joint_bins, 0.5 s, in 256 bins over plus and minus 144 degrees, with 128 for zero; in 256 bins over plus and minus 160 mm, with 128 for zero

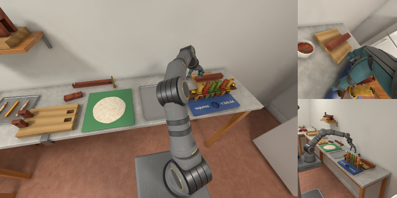R joints -16 44 -53 72 3 56 58, 552 -240 144, 1 -1 -100, 16 -99 1, 74, tips 13 -4 105, 18 83 105, 4 83 105. Torso joints 522. Base. Head -10 50. Camera 16 145 630, 63 -11 -77, -17 -99 0

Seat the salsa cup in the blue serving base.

124 131 125 132 132 119 145 235 128 128 128 128 128 128 128 128 128 128 128 128 128 128 128
